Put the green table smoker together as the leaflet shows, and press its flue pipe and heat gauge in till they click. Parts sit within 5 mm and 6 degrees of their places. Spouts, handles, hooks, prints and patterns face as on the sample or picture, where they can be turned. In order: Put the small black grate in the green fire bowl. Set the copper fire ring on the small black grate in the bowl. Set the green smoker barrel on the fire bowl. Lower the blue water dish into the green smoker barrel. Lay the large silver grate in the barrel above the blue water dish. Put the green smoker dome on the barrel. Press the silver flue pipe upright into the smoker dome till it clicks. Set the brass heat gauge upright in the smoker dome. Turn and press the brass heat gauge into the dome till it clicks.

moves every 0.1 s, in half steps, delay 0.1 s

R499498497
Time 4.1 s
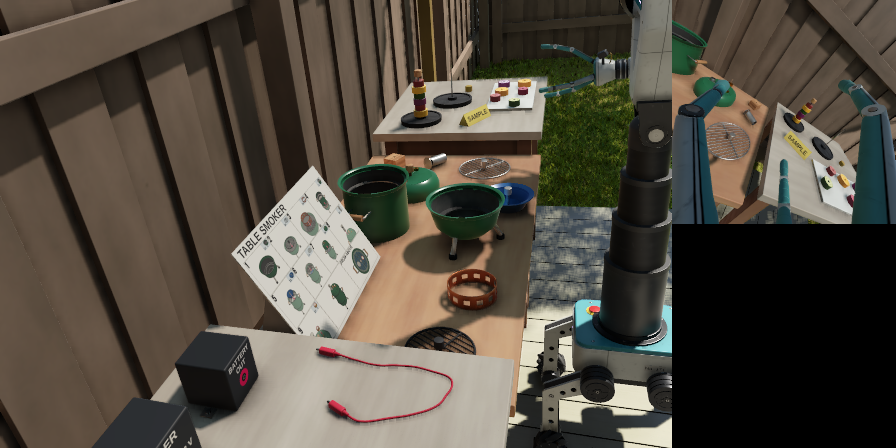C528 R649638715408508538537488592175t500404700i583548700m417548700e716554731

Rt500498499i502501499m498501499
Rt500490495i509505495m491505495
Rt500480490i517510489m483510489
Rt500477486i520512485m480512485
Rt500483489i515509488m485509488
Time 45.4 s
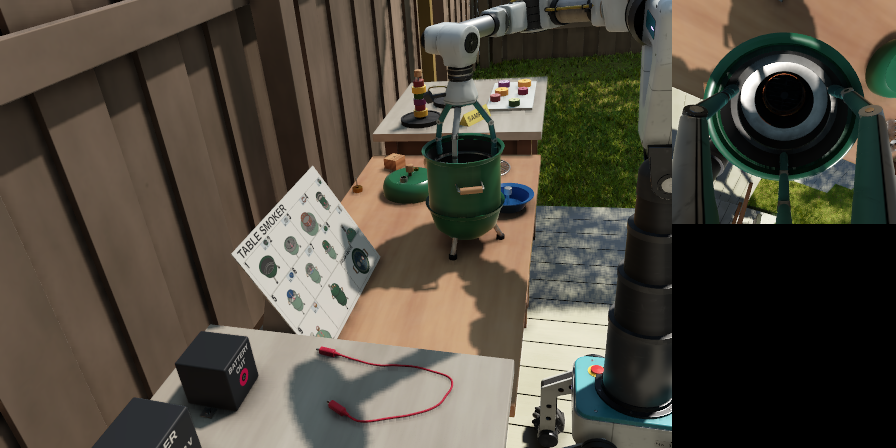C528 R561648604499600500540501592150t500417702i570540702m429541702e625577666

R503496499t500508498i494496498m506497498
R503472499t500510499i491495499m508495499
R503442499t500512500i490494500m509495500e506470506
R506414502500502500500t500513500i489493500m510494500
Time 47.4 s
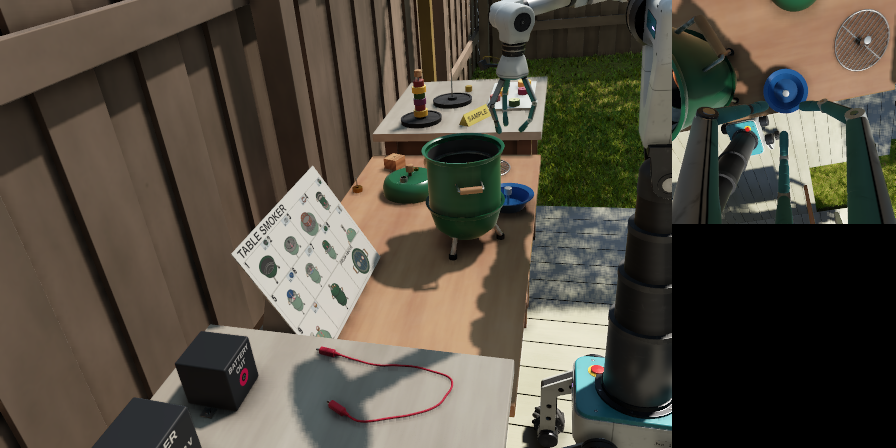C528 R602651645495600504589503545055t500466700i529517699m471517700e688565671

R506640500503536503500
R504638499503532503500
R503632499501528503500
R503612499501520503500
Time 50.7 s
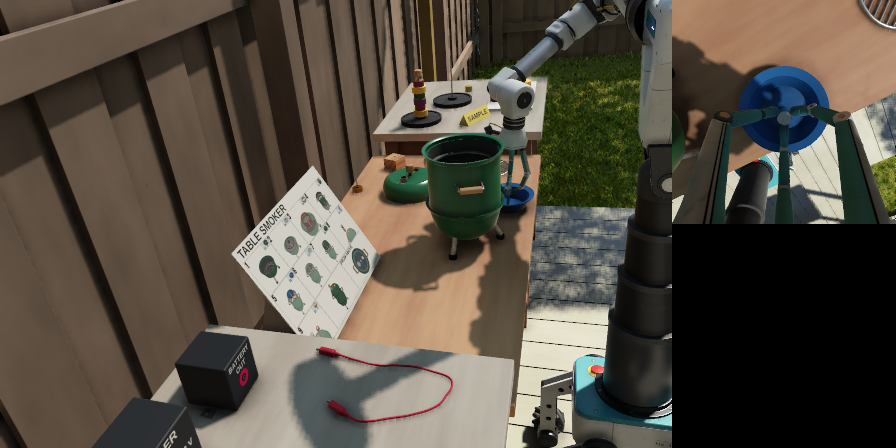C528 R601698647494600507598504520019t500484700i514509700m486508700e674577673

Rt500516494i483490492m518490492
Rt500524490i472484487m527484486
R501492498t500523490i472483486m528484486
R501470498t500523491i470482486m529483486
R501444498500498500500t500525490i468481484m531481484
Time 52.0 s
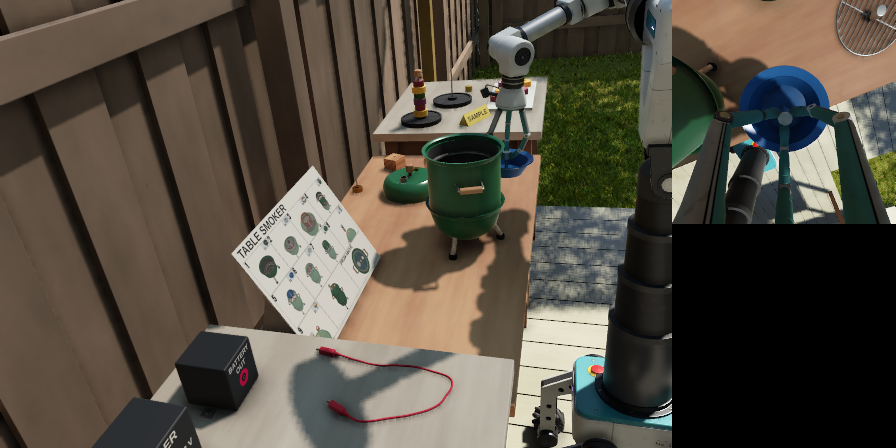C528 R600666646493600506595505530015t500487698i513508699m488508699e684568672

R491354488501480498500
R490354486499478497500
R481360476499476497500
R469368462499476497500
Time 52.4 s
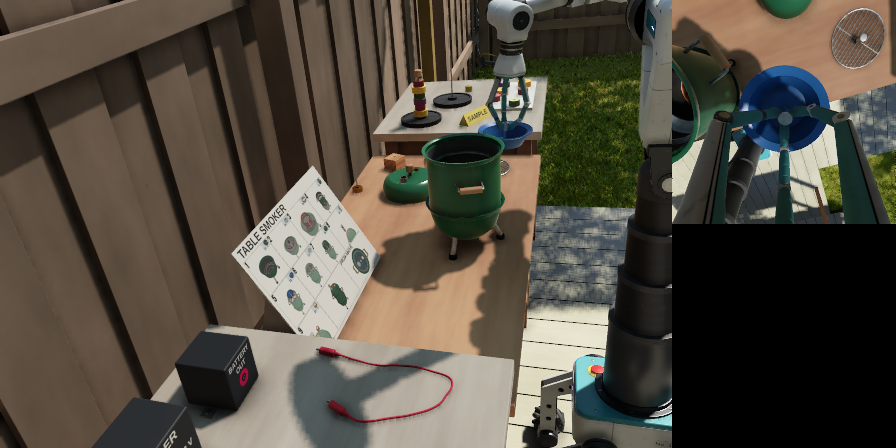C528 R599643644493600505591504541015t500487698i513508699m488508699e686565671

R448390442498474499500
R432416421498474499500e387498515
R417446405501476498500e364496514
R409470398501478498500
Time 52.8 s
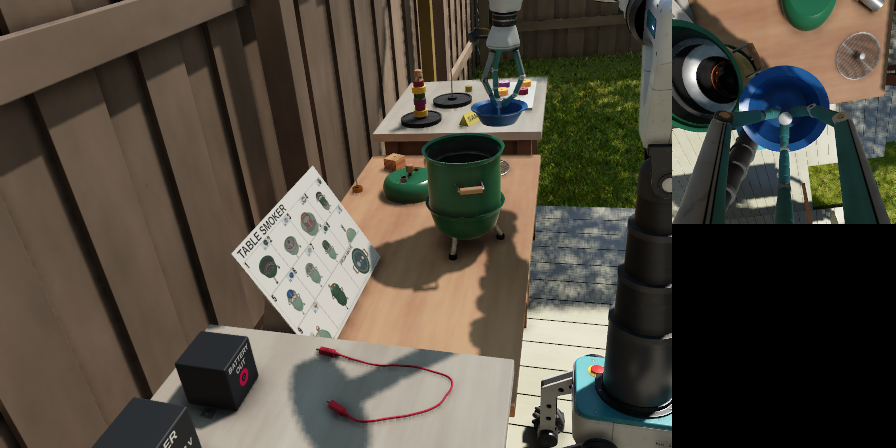C528 R592625637493600503585504553015t500487698i513508699m488508699e674565673

R405486395501478498500
R404494392500478500500i466480482m533481482
R406496393500480500500
R411496397500480500500
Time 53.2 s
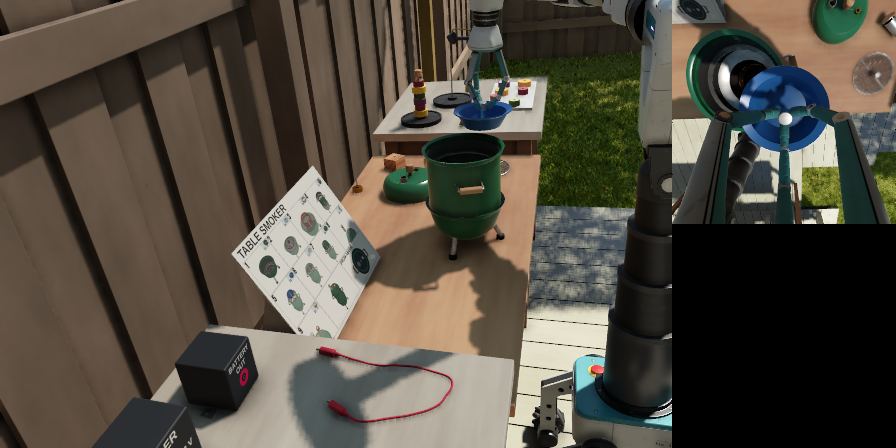C528 R579622623494600502578503562015t500487698i513508699m488508699e649565673

R423496412500484500500
R440496430499486502500
R463496455
hold
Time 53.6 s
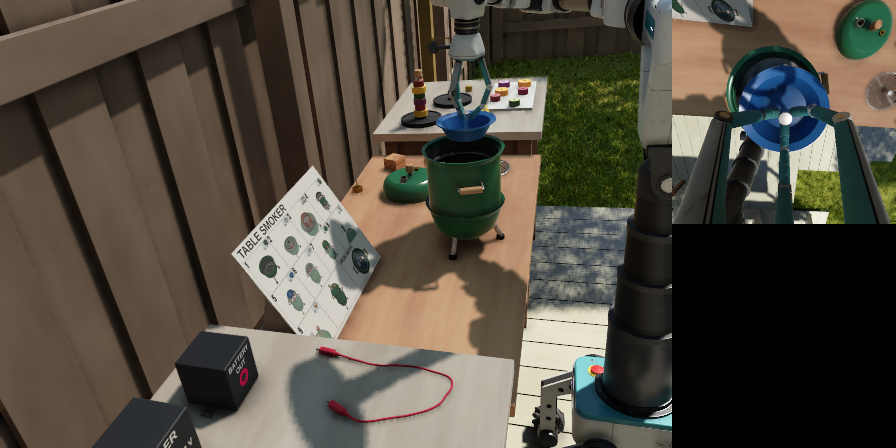C528 R565622608495600502572502570015t500487698i513508699m488508699e628566667

hold
hold
hold
R503520492503500499500
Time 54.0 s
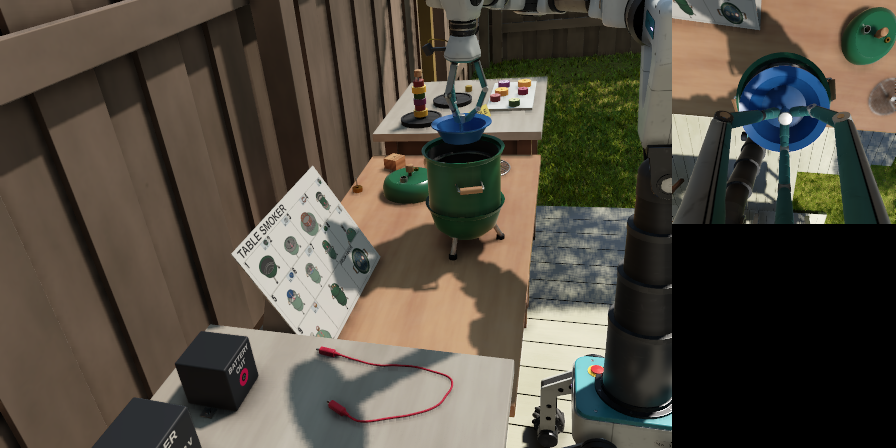C528 R561622604494600501570503572015t500487698i513508699m488508699e625566666

R501546490506500500500e498512499
R502572488e497522497
R501586492504500499500
R502594494
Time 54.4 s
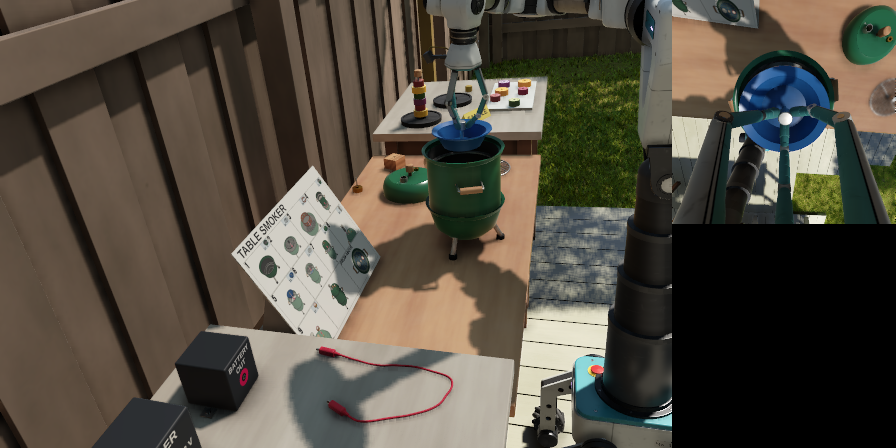C528 R561628603494600504570502572015t500487698i513508699m488508699e624567666

R503598497
R503598497
R503598497
R503592497t500524491m534481482
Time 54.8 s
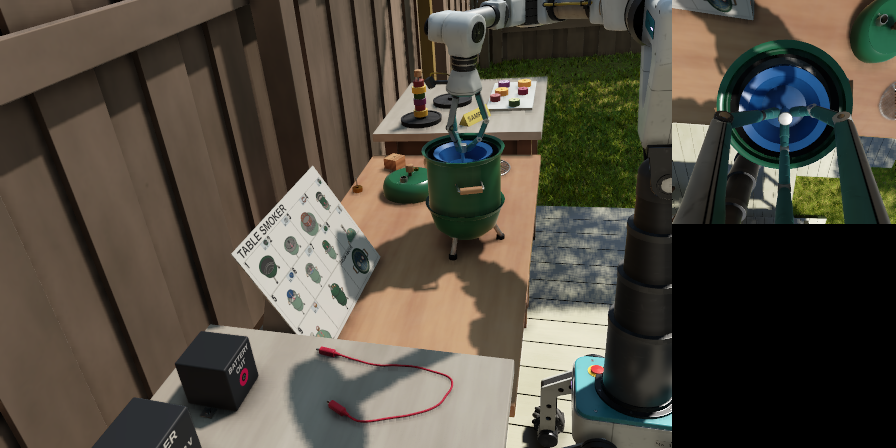C528 R561643603495600504570501572015t500487698i513508699m488508699e624574665

R501584496
R501566496
R501550496
R501536498
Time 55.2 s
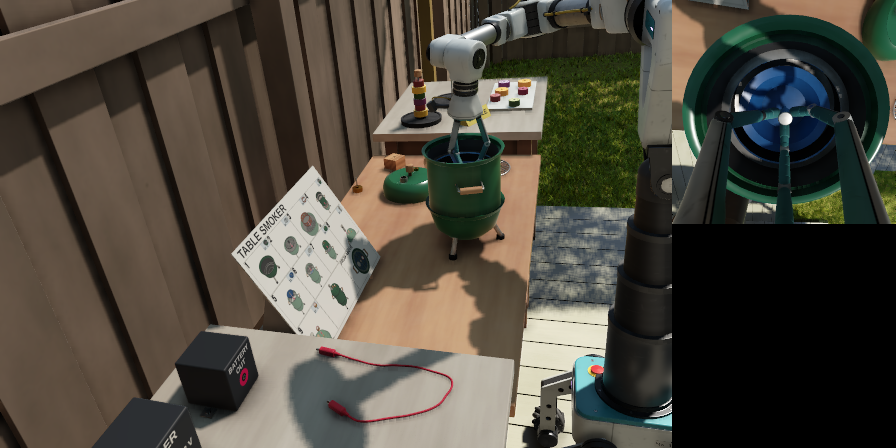C528 R561658603495600504570501572015t500487699i513508699m488508699e625580665

R503530497
hold
R501508496
hold
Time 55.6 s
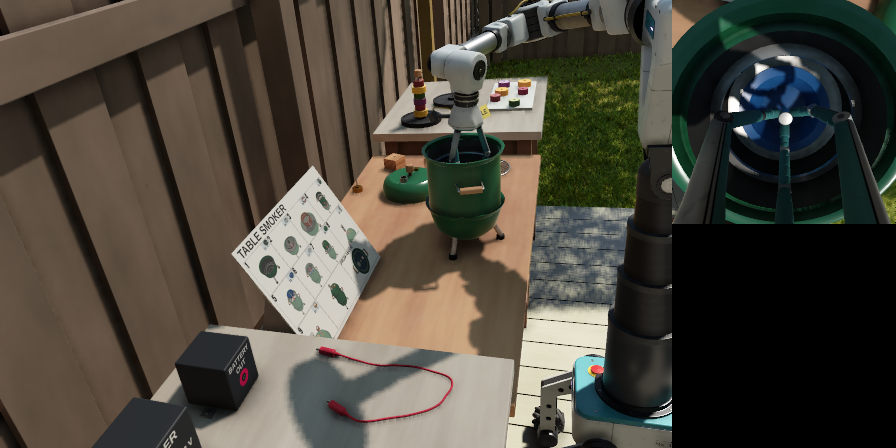C528 R561663603494600504570501572015t500487698i513508699m489508699e625583665

hold
Rt500512496i482490493m517490493
Rt500499500i500500501m500500501
Ri501500500m499500500
Rt500499500i501500500m499500500
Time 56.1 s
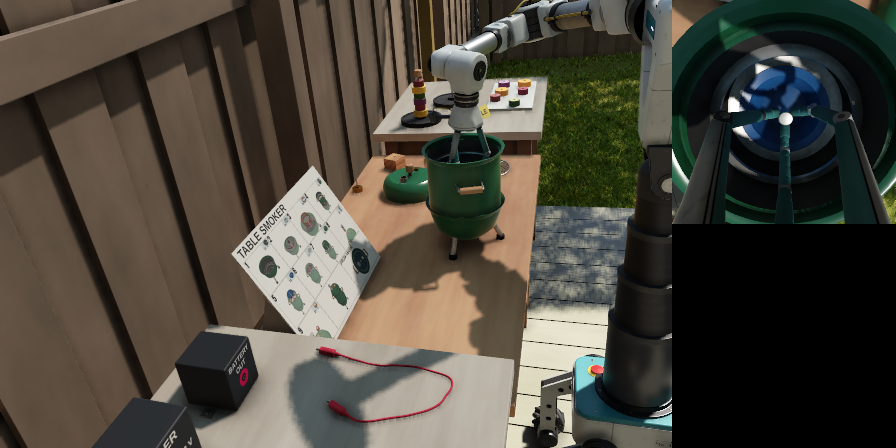C528 R561663603494600504570501572017t500487699i515509699m488509699e625583665

R503500499t500498500i501501499m499500499
R503494499t500497500i501501500m498501500
R503470499t500491500i507504500m491504500
R501440498t500486500i511506500m487506500e504468508
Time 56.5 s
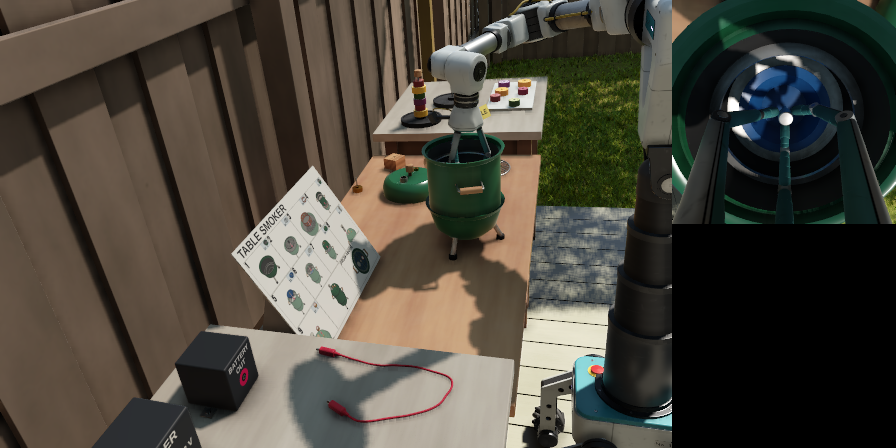C528 R561663603494600504570501572022t500484699i517510699m486510699e625583665

R501410496t500485501i511506500m487506500
R501392496
R501382496
R501378496
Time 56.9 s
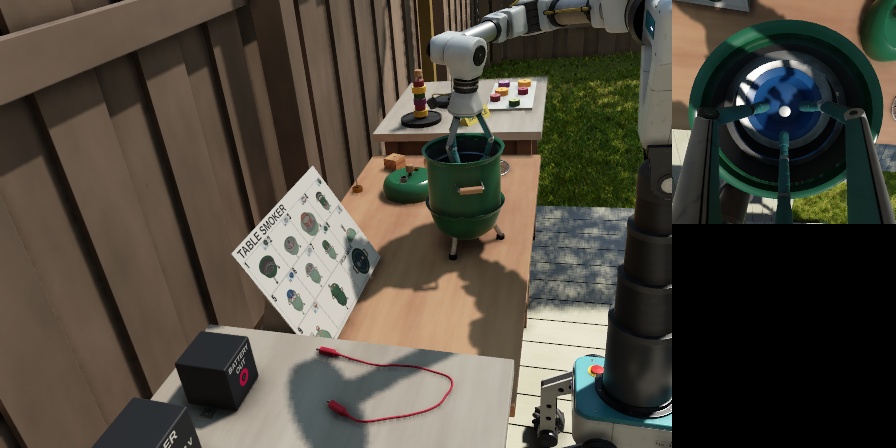C528 R561652603494600504570501572053t500467700i529517699m472516699e625577665

R501390496
R501408496
R501440496
hold
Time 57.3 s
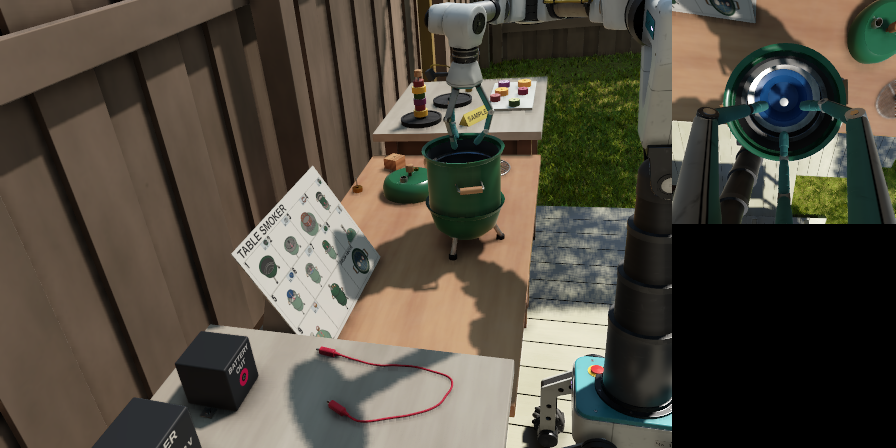C528 R561635603494600504570501572055t500466700i529517699m471517699e624570666

hold
hold
hold
hold
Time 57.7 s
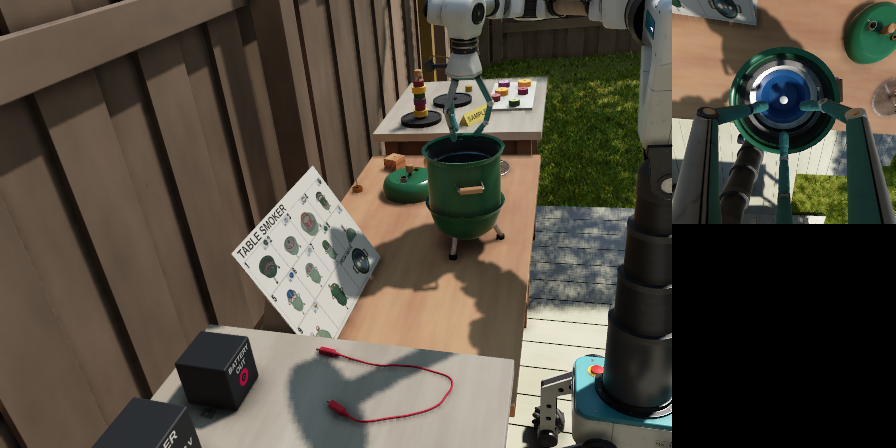C528 R561631603494600504570501572055t500466700i529517699m471517699e623569665

B501497500
B504489500
B508478500
B512467500
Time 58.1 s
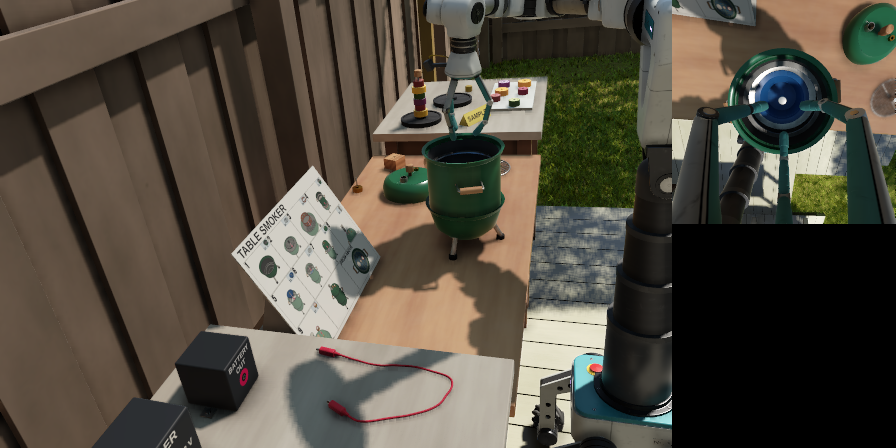C528 R561631604495600505570500572055t500466700i529517699m471517699e623569667

R505500510 B515456500
B518448500
B521443500
B522441499
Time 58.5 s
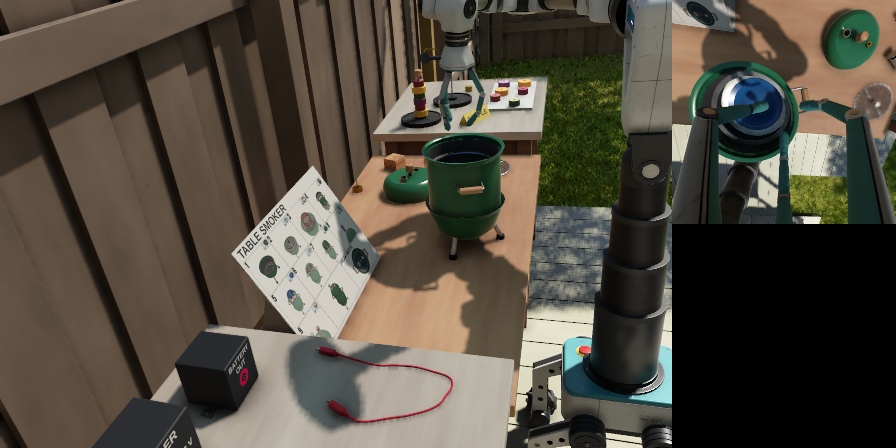C528 R561631623495600505570500572055t500466700i529517699m471517699e625569687

B522440499
B522441500
B521444500
B519450500
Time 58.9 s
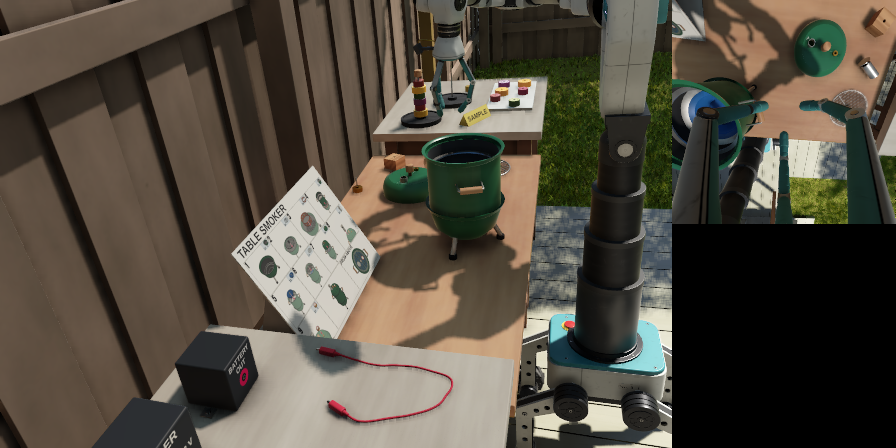C528 R561631655494600504570501572055t500466700i529517699m471517699e624569714

B516457500
B512466500
B508477500
B504488500
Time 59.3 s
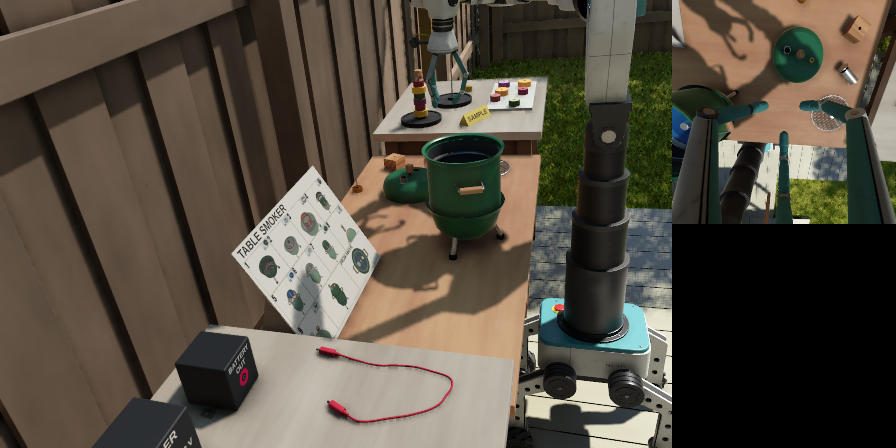C528 R560631673494600504570501572055t500466700i529517699m471517699e621569734

hold
hold
hold
hold
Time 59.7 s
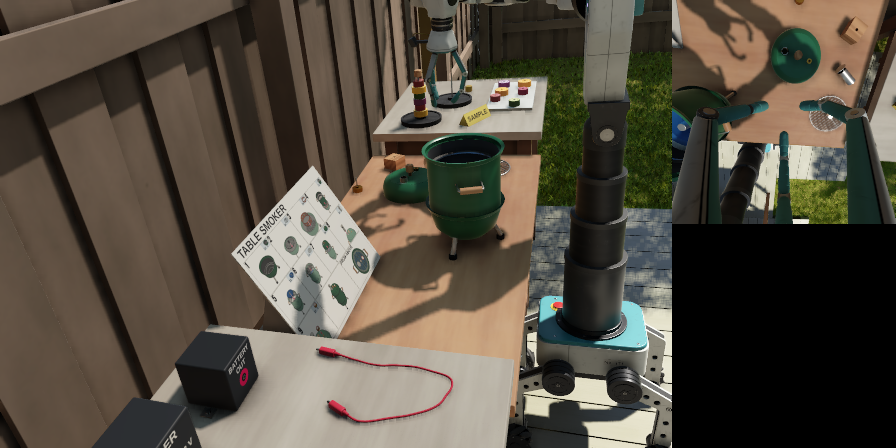C528 R560631674495600504570501572055t500466700i529517699m471517699e620569737

hold
hold
hold
hold
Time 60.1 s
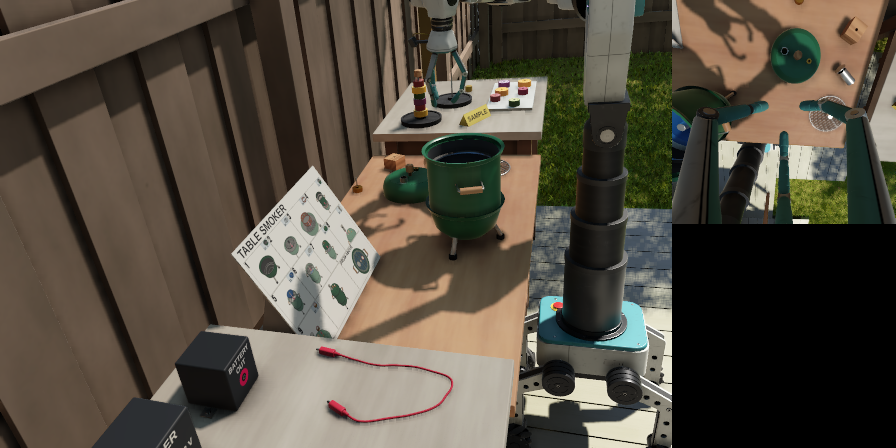C528 R560631675494600504570501572055t500466700i529517699m471517699e622569738

hold
R503500499
R513514511500506500500
R529534527500512500500
R546556544497518501500
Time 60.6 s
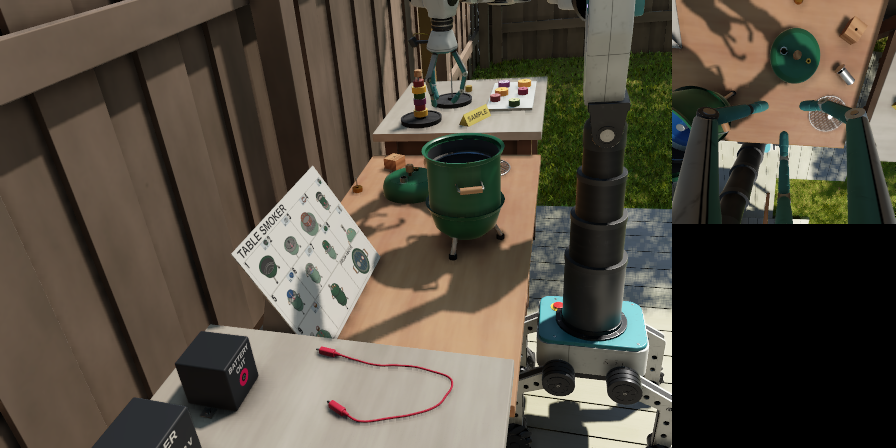C528 R561632676495600504570501571055t500466700i529517699m471517699e623569738

R561574557497522501500
R568584566497526501500
R571590571497528501500
R571590571497528501500
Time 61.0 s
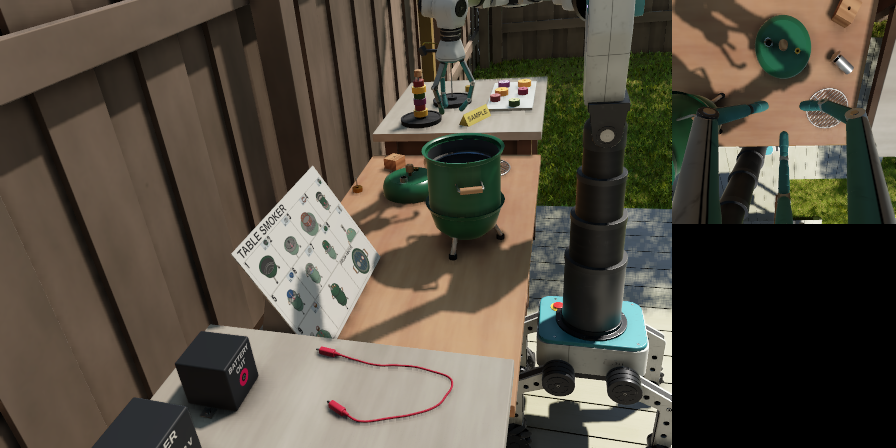C528 R569642684494600504578502563055t500466700i529517699m471517699e636573742

R572592572497528501500
R572592572497530501500
R572592572497530501500
R572590574497530501500
